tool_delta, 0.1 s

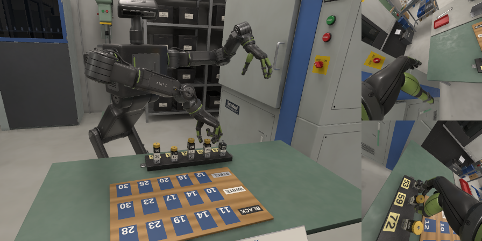R 121 381 826, 0 100 0, 100 1 9, 36, tips 15 21 124, 24 72 125, 6 72 126, -10 40 66, -21 39 59. L 354 143 1061, 0 100 0, -71 0 70, 96, tips 15 12 123, 21 -106 124, 4 -106 125, -13 -107 122, -28 -104 102. Base. Camera 480, 1 34 94, 100 -3 0

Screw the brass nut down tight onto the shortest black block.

R498501499500500471499t500500500i500500500m500500500r500500500l500500500 L500500500500500500500 B500500500
